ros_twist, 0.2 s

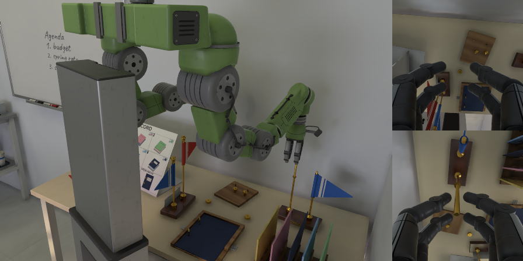R 596 -147 269, 1 -1 -100, -92 -40 -1, 16, tips 18 -16 146, 18 16 147, -18 16 147, -18 -16 147. L 547 195 334, 0 0 -100, 35 -94 0, 34, tips 18 25 147, 18 -25 146, -18 -25 146, -18 25 146. Base. Camera -428 -737 815, 62 70 -36, 75 -66 2

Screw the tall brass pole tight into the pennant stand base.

right_twist: {linear: {x: -0.003, y: -0.006, z: 0.000}, angular: {x: 0.00, y: 0.00, z: 0.29}}
right_gripper: {position: 0.016}
right_thumb: {thumb_x: 0.000, thumb_y: 0.000, thumb_z: 0.000}
right_index: {index_x: 0.000, index_y: 0.000, index_z: 0.000}
right_middle: {middle_x: 0.000, middle_y: 0.000, middle_z: 0.000}
right_ring: {ring_x: 0.000, ring_y: 0.000, ring_z: 0.000}
left_twist: {linear: {x: 0.000, y: 0.000, z: 0.000}, angular: {x: 0.00, y: 0.00, z: 0.00}}
left_gripper: {position: 0.035}
left_thumb: {thumb_x: 0.000, thumb_y: 0.000, thumb_z: 0.000}
left_index: {index_x: 0.000, index_y: 0.000, index_z: 0.000}
left_middle: {middle_x: 0.000, middle_y: 0.000, middle_z: 0.000}
left_ring: {ring_x: 0.000, ring_y: 0.000, ring_z: 0.000}
cmd_vel: {linear: {x: 0.000, y: 0.000}, angular: {z: 0.00}}
